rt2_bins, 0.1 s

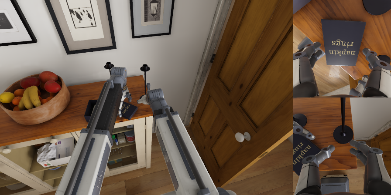R 642 -174 987, 64 -1 -77, -1 -100 1, 38, tips 0 -28 145, 12 27 147, -12 27 146. L 644 -36 966, 0 0 -100, 76 -66 0, 106, tips 0 62 145, 12 -61 147, -12 -61 147. Camera 40 -20 1648, 68 -17 -71, -24 -97 0

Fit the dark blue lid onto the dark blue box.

0 128 128 128 128 128 128 178 128 128 128 128 128 128 128 128 128 128 128 126 128 128 128 41 128 128 128 128 128 128 128 128 128
